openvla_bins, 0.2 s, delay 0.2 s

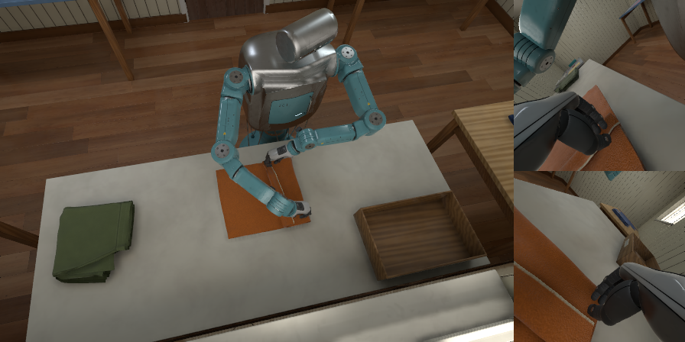R 170 184 1215, -3 50 87, 98 -16 13, 9, tips 16 36 124, 21 58 125, 4 61 125. L 74 -39 1325, -14 46 88, 97 -12 22, 10, tips 16 -35 124, 21 -59 124, 4 -60 125. Base. Camera 1208, 3 -45 -89

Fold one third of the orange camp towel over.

128 128 128 128 128 128 27 127 121 131 128 133 130 128 128 129 128 128 128 128 128 128 4 127 132 130 128 125 129 128 127 129 128 128 128
